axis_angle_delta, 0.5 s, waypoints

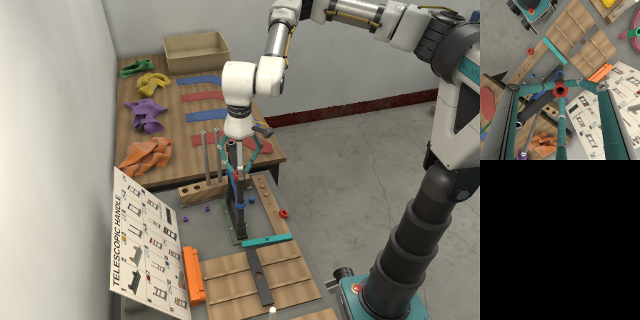R 551 -107 300, 0 0 -100, 92 39 0, 26, tips 0 -17 197, 17 5 198, -17 16 199. Base. Camera 610 594 951, -6 -76 -65, -100 10 -2

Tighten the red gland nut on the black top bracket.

position: 0.0 -0.1 0.0; rotation: 0.00 0.02 -1.00 5.5; gripper: 1.1; thumb: 0.0 1.3 -0.3; index: -2.4 0.6 -0.7; middle: 1.3 -2.7 -0.9
base: 0.0 0.0 0.0
